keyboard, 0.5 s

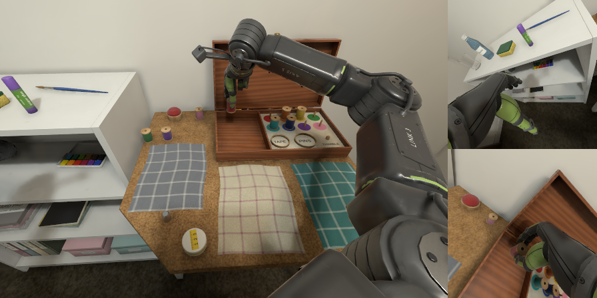R 24 308 549, 0 100 1, -9 -1 100, 23, tips 16 28 124, 24 66 125, 6 66 125, -10 43 56, -22 42 51. L -462 241 195, 0 100 0, 52 0 -85, 96, tips 15 12 123, 21 -106 124, 4 -106 125, -13 -107 122, -28 -104 102. Base. Head -31 43. Camera 426, 0 68 73, 100 0 0

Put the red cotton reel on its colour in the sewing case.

R> d70 r1 w18 e17 x14
